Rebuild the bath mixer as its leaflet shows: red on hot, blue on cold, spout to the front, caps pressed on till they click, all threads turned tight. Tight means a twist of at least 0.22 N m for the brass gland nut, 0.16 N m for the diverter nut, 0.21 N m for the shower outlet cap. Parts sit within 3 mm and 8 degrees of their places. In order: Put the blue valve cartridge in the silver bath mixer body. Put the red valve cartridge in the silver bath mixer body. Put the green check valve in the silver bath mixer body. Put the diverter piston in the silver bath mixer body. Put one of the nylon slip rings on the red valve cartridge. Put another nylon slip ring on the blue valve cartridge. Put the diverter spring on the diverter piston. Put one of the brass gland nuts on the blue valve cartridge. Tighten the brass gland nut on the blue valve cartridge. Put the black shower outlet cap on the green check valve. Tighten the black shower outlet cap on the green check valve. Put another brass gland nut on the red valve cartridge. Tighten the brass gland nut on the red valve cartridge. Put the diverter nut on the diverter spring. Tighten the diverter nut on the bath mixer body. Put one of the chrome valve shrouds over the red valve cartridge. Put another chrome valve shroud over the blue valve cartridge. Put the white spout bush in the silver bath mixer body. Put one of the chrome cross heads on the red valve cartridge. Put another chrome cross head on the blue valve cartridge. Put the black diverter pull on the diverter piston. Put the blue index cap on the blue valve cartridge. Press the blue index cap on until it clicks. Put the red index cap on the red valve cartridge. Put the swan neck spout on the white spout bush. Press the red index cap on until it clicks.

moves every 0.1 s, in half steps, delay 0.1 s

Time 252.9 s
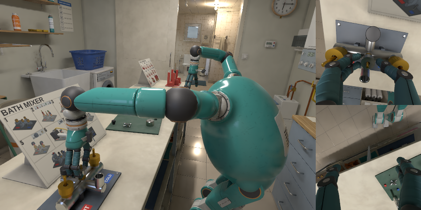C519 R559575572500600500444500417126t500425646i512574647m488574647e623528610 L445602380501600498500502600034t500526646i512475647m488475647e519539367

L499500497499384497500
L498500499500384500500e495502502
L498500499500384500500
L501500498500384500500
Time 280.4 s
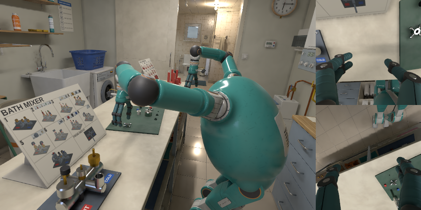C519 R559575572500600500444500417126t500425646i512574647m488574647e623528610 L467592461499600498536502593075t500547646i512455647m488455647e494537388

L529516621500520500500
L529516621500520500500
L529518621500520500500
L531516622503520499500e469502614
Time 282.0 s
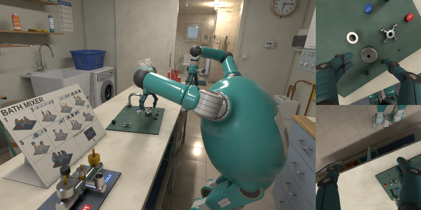C519 R559575572500600500444500417126t500425646i512574647m488574647e623528610 L490608552498600499578502563075t500547646i512455647m488455647e485545477

hold
hold
hold
L500508500t500496500i500504500m500504500
L500516500499500497500t500495500m500505500e501500498
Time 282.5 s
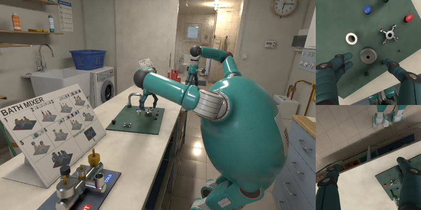C519 R559575572500600500444500417126t500425646i512574647m488574647e623528610 L490608552498600500578502563075t500547646i512455647m488455647e485546477

L501530498t500495500i500505500m500505500e499510502
L498536499t500495500i500505500m500505500
L501534498500502500500t500495500i500505500m500505500
L500518500t500495500i500505500m500505500
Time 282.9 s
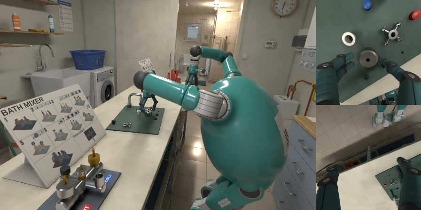C519 R559575572500600500444500417126t500425646i512574647m488574647e623528610 L490614552499600499578501563065t500541646i512460647m488460647e485548478

L500510500500500500500t500495500i500505500m500505500
Lt500495500i500505500m500505500
Lt500495500i500505500m500505500
Lt500495500i500505500m500505500
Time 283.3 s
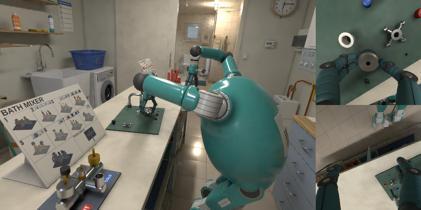C519 R559575572500600500444500417126t500425646i512574647m488574647e623528610 L490616552499600499578501563053t500535646i512465647m488466647e485550478

Lt500495500i500506500m500505500
Lt500495500i500506500m500505500
Lt500501500i500502500m500505500
Lt500494498i500505498m500504499
Lt500487496i500509497m500508498
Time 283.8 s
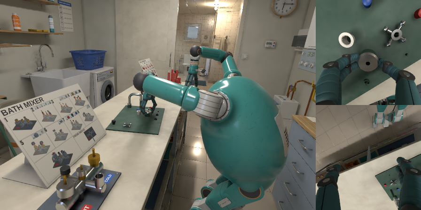C519 R559575572500600500444500417126t500425646i512574647m488574647e623528610 L490616552499600499578501563044t500531646i512471647m488471647e485550478

Lt500481495i500513497m500511497
L500492500i500512497
L500480500i500513497m500512497
L500464500
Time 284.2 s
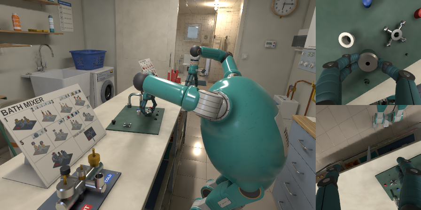C519 R559575572500600500444500417126t500425646i512574647m488574647e623528610 L490616552499600499578501563041t500529645i512471647m488471647e485549478

L500456500
L500460500
L500472500
L500486500
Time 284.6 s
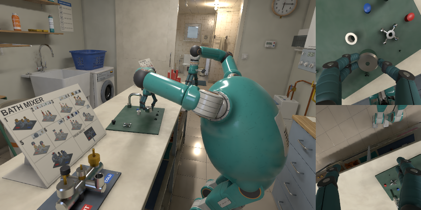C519 R559575572500600500444500417126t500425646i512574647m488574647e623528610 L490608552499600499578501563041t500529645i512471647m488471647e486545477

hold
hold
hold
L497494487500498500500
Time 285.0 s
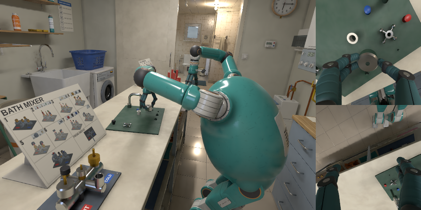C519 R559575572500600500444500417126t500425646i512574647m488574647e623528610 L490606552499600499578501563041t500529645i512471647m488471647e486545477

L494486472500494500500
L488478447500488500500
L482474422500482500500
L478472400500478500500
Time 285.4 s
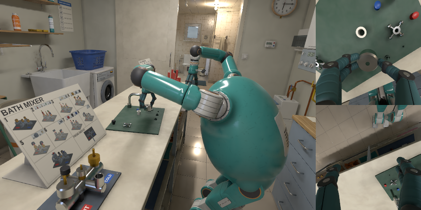C519 R559575572500600500444500417126t500425646i512574647m488574647e623528610 L488603544499600499574501568041t500529645i512471647m488471647e483543471

L475474387498474499500e473474391
L475476383499472497500e482476387
L474476385499472497500e490480384
L475478383498472499500
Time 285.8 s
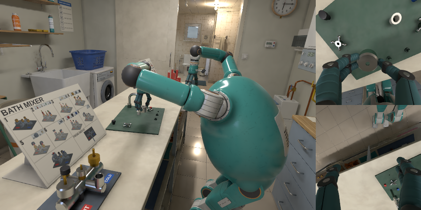C519 R559575572500600500444500417126t500425646i512574647m488574647e623528610 L483597520499600499559501581041t500529645i512471647m488471647e477537448

L475478383498472499500
L474476385498472499500
L473476382498472499500
L475476383498472499500
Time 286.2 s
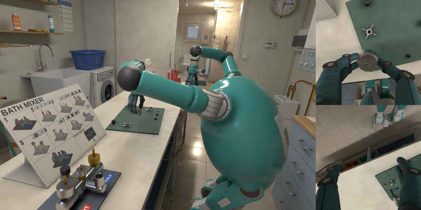C519 R559575572500600500444500417126t500425646i512574647m488574647e623528610 L477593495500600499541501591041t500529645i512471647m488471647e479535423

L474476385498472499500
L474476385498472499500
L474478385498472499500
L474478385498472499500
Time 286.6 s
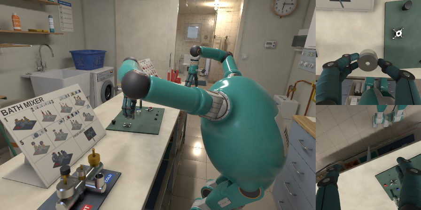C519 R559575572500600500444500417126t500425646i512574647m488574647e623528610 L471588469500600499521501598041t500529645i512471647m488471647e487535400

L474476385498472499500
L475476383498472499500
L475476383498472499500
L474476385497472501500
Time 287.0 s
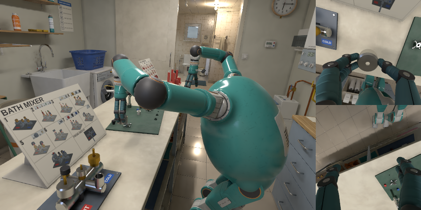C519 R559575572500600500444500417126t500425646i512574647m488574647e623528610 L465583444501600499500501600041t500529645i512471647m488471647e500537382

L474478385497472501500e551514456
L474482385498472499500
L474486385498472499500
L477496393497474501500
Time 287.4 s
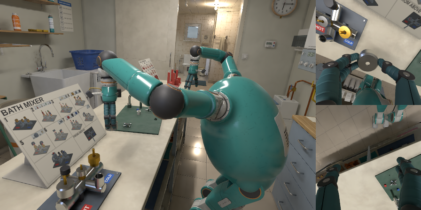C519 R559575572500600500444500417126t500425646i512574647m488574647e623528610 L460578419502600499479502598040t500529645i512471647m488471647e511539372

L481508408497478501500
L487512436500486500500
L492512462500492500500e511508492
L496508485
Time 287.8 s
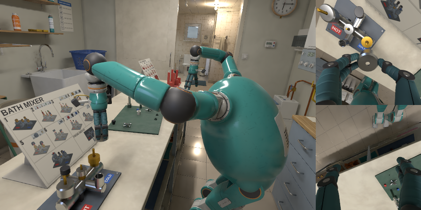C519 R559575572500600500444500417126t500425646i512574647m488574647e623528610 L456580402502600499465502594041t500529645i512471647m488471647e518540368

L497502496
L500500500497500501500
hold
hold
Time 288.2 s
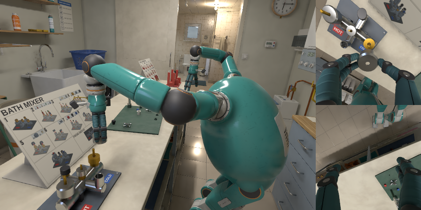C519 R559575572500600500444500417126t500425646i512574647m488574647e623528610 L456581400502600498464503593041t500529645i512471647m488471647e519541367

L490504497
L478512494
L473522491
L474530489502500501500
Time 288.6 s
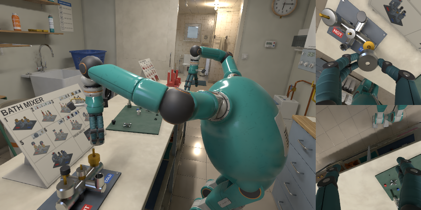C519 R559575572500600500444500417126t500425646i512574647m488574647e623528610 L453582400502600498464503593041t500529645i512471647m488471647e517541368

L483530494
L495528497
L500530500m500513496
L502538501
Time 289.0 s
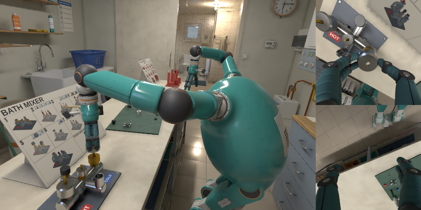C519 R559575572500600500444500417126t500425646i512574647m488574647e623528610 L450589398502600498464502593040t500529645i512471647m488471647e516540368

L502546501
L500550500
L500542500
L500528500
